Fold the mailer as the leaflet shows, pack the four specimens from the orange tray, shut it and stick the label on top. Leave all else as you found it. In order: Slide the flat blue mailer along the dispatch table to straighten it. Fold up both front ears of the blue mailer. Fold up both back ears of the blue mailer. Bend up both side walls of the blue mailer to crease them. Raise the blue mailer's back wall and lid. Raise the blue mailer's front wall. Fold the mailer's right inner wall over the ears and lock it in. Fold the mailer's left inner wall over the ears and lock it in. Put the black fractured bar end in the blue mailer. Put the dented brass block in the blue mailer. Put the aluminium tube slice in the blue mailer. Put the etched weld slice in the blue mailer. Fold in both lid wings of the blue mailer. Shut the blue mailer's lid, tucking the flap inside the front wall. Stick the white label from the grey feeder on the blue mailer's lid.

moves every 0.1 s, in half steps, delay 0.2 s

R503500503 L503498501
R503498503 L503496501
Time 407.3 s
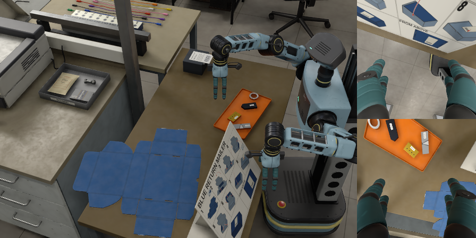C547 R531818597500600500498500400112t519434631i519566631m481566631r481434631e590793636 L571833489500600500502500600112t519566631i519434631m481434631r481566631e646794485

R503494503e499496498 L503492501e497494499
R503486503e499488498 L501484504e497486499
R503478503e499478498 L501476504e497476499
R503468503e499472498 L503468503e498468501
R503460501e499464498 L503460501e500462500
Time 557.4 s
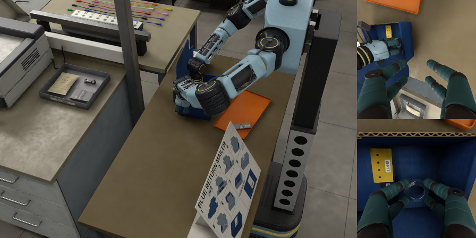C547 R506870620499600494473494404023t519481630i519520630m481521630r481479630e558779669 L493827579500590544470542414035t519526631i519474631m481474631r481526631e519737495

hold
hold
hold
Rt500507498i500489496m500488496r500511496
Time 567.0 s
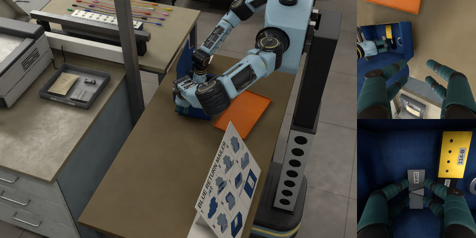C547 R510871649496600508473507404023t518480630i519519631m481519630r481480630e563775685 L493827579500590544470542414035t519526631i519474631m481474631r481526631e519737495

Le506518498
Re495496498 Le517534489
Le524544484
Le525546486
Le525546488
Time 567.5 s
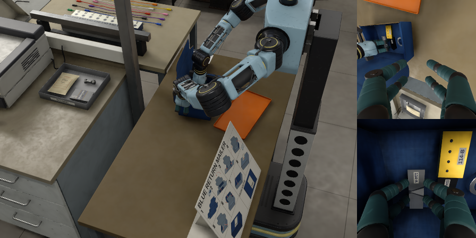C547 R510871649496600508473506404023t518480630i519519631m481519630r481480630e562775685 L493827579500590544470542415035t519526631i519474631m481474631r481526631e521742493

Le524544490
Le525542492
Le526544494
Le526546496
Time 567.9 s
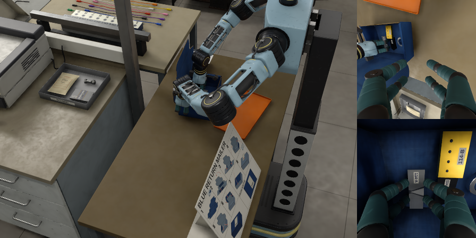C547 R510871649496600508473506404023t518480630i519519631m481519630r481480630e562775685 L493827579500590544470542414035t519526631i519474631m481474631r481526631e525749491

Le527548498
Le529550502
Le532554505
Le533554506
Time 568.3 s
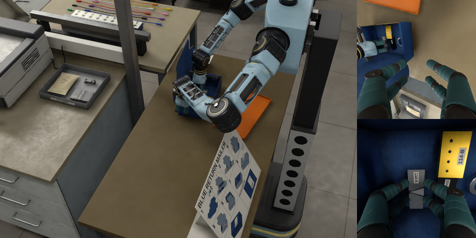C547 R510871649496600508473507404023t518480630i519519631m481519630r481480630e562775685 L493827579500590544470542415035t519526631i519474631m481474631r481526631e530757491

hold
hold
hold
hold
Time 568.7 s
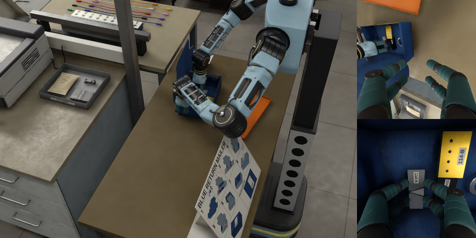C547 R510871649496600508473507404023t518480630i519519631m481519630r481480630e562775685 L493827579500590544470542415035t519526631i519474631m481474631r481526631e534763491

hold
Rt500507498i500488496m500488496r500512496 Lt500497499i500504499m500504499r500495499
R504498500t500499500i500499500m500500501r500499500 L503500501501502502500t500489497i500517495m500517495r500483495
R504478499t500498500i500502500m500502500r500498500 L501500502501506504500t500496499i500507498m500507498r500492498
R502452495t500496500i500504500m500504500r500496500 L501500502502508506500t500488497i500519494m500519494r500481494
R508424482i500504500 L499500503502510506500t500504502i500493503m500493503r500507502
